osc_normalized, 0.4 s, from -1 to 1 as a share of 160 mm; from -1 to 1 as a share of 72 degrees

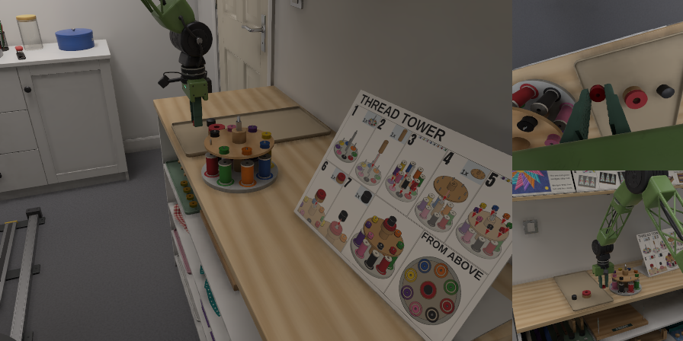R 816 105 898, 0 0 -100, 4 100 0, 24. Base. Camera 535 -995 1369, 34 81 -48, 92 -39 0

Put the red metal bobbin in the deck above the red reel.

[-0.081, -0.569, 0.197, 0.000, 0.000, 0.000, 1.00, 0.000, 0.000, 0.000]
